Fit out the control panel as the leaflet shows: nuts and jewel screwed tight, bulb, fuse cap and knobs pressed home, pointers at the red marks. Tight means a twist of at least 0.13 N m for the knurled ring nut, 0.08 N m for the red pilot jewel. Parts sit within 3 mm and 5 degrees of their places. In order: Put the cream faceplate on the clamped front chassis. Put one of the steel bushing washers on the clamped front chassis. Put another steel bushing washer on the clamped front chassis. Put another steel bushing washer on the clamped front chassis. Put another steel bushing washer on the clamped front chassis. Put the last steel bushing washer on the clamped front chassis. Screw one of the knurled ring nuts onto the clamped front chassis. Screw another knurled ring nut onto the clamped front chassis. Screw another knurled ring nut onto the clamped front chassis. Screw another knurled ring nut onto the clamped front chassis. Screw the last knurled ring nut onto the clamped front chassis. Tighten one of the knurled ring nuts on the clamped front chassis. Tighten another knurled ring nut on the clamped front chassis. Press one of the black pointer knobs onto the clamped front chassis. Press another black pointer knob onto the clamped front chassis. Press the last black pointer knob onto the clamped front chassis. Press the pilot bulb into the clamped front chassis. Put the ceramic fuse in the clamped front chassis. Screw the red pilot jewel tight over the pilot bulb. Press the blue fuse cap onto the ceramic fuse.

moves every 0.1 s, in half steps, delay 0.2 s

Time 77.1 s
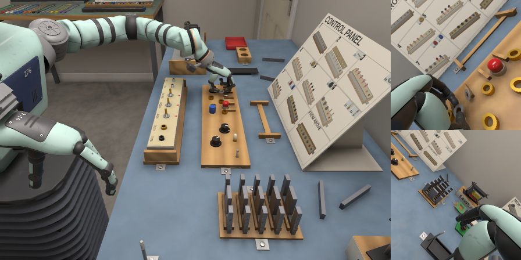C536 R462568312500600500600500499080t513490603i518589604m503590605e370518281 L524613459506600500400506503007t514476591i515449592m506463554e441571509

L423454493501538502500
L402472493501548504500
L390486492500554506500
L388494491500556506500
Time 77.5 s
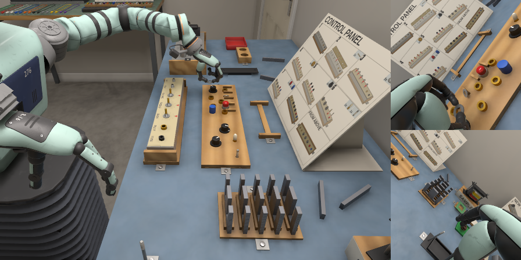C536 R462568312499600500600501499080t513490603i518589604m503590605e370518281 L510604458505600500403505525007t514476591i515449592m506463554e435565515

L398498492500552506500
L413500492500544506500
L441504494501530504500
L468506495499516504500
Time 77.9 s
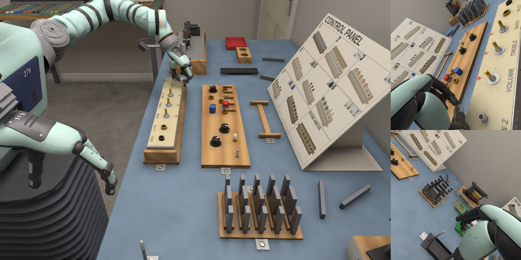C536 R461568312499600500600501499080t513490603i518589604m503590605e371518281 L488603456502600501420501560007t514476591i515449592m506463554e419558523

L484502498
L494500500499502502500
hold
hold
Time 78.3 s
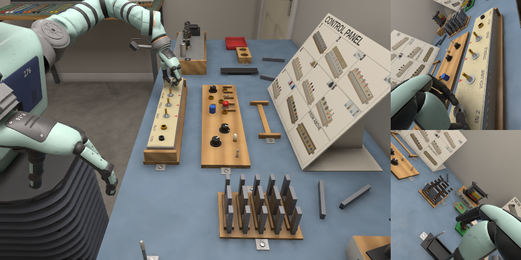C536 R462568312499600500600501499080t513490603i518589604m503590605e371518281 L481604456500600500427500568007t514476591i515449592m506463554e414555525

L501498498496500501500
L502502499491500502500
L500506500
L498510499
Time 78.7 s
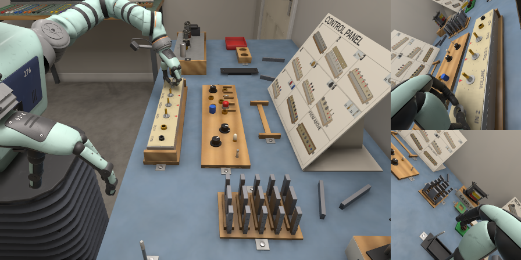C536 R462568312500600500600500499080t513490603i518589604m503590605e371518281 L482604455500600498427501569007t514476591i515449592m506463554e414555525

L498510499
L498508499
L498504499
hold
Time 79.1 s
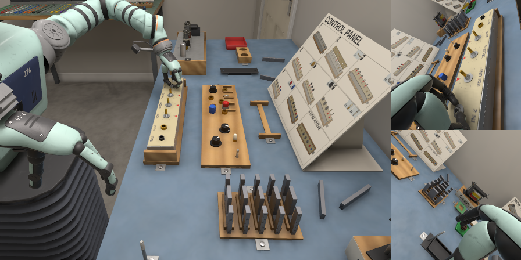C536 R462568312500600500600501499080t513490603i518589604m503590605e371518281 L482607455499600496427502569007t514476591i515449592m506463554e414556525

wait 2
L498498499i500504498
L498496499t500499499i500502499
L498494499t500501500i500499500
L498490499
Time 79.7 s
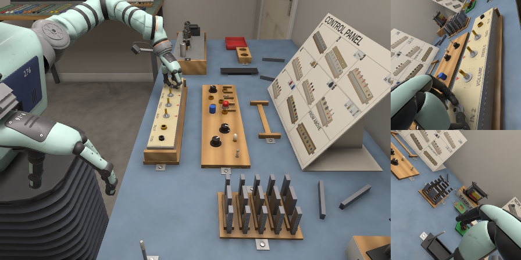C536 R462568312499600500600501499080t513490603i518589604m503590605e371518281 L482607455499600496427502569007t514476591i515449592m506463554e414557525

L498478499t500502500i500498500
L498468499t499504500i499494500m500500502
L498466499t499505500i499493499m500500505
L498470499t500502500
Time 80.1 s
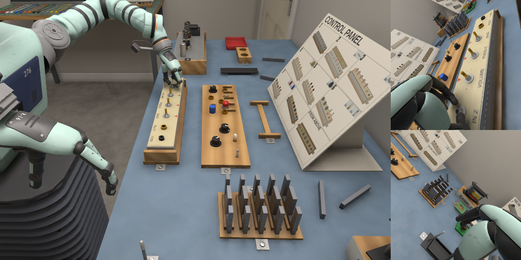C536 R462568312499600500600501499080t513490603i518589604m503590605e371518281 L482605455499600496427502569009t514477591i515448592m506463554e414556525

L498482501m500500505
Li500499500m500500504
L500496500
hold
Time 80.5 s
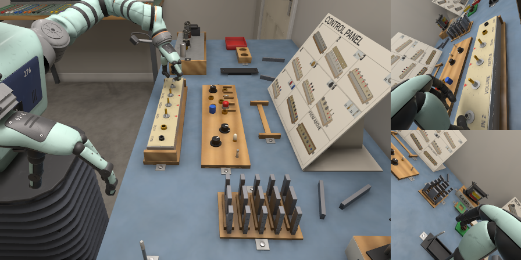C536 R462568312500600500600501499080t513490603i518589604m503590605e371518281 L482600455499600496427502569016t514480591i514442591m506463559e413554525

L498496499e500494500
Le499480498
Le502476494
Le502476494
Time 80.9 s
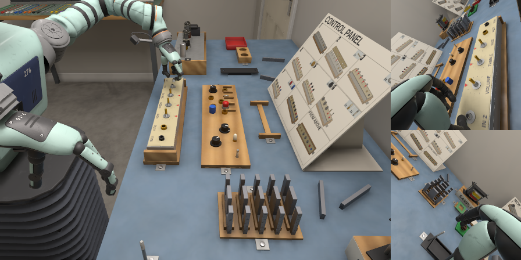C536 R462568312499600500600501499080t513490603i518589604m503590605e371518281 L482600455499600496427502569015t514480591i514441591m506463562e413553525

Le500470494
Le502474492
Le502480494
Le502480494
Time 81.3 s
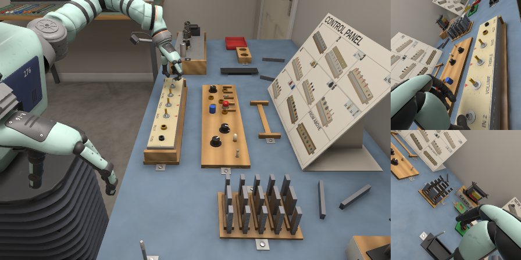C536 R462568312499600500600501499080t513490603i518589604m503590605e371518281 L482600455499600496427502569015t514480591i514441591m506463562e413547523

Le502478492
Le502478492
Le505478491
Le505474489
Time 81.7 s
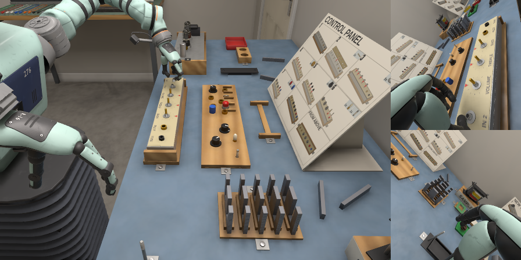C536 R462568312499600500600501499080t513490603i518589604m503590605e371518281 L482600455499600496427502569015t514480591i514441591m506463562e413542522

Le505476489
Le506474487
L498498499e504468487
Le504472487
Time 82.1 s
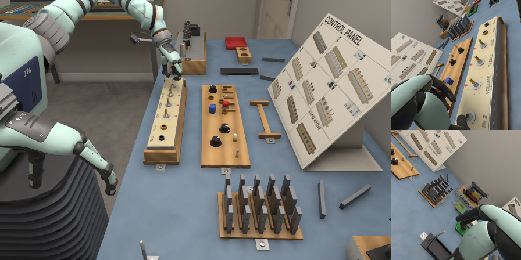C536 R462568312499600500600501499080t513490603i518589604m503590605e371518281 L482599455499600496427502569015t514480591i514441591m506463562e413537520

hold
hold
hold
L514498502493492502500t500501500i500499500
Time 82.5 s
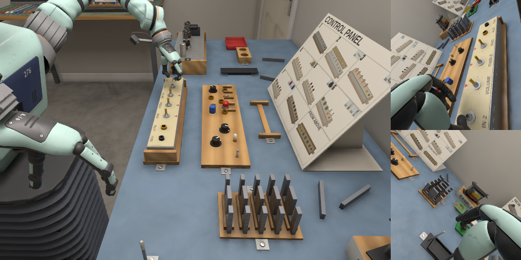C536 R462568312499600500600501499080t513490603i518589604m503590605e371518281 L482600455499600496427502569015t514480591i514441591m506463562e413532518

L534500504483484508500e524506494
L561504505473474513500e540518493
L583504507465462515500e551528490
L598506507458454517500
